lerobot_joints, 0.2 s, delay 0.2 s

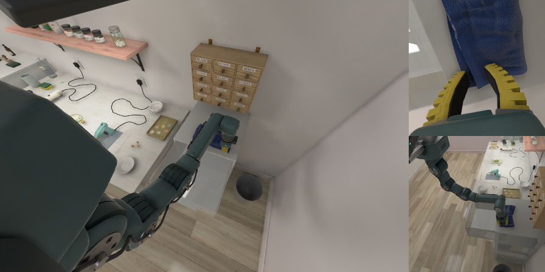R joints -82 10 38 52 2 -91 -103, 122 488 893, -1 17 -98, -9 98 17, 30. Torso joints 377. Base. Head 113 54. Camera 171 67 1565, -23 53 -81, 92 40 0
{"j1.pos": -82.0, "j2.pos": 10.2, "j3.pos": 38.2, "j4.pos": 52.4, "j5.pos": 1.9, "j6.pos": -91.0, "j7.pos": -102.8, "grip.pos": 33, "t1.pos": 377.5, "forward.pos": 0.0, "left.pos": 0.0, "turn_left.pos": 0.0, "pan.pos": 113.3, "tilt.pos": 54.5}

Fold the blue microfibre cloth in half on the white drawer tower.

{"j1.pos": -82.0, "j2.pos": 10.0, "j3.pos": 38.1, "j4.pos": 52.4, "j5.pos": 1.9, "j6.pos": -90.7, "j7.pos": -102.9, "grip.pos": 14, "t1.pos": 377.2, "forward.pos": 0.1, "left.pos": 0.0, "turn_left.pos": 0.0, "pan.pos": 113.2, "tilt.pos": 54.4}
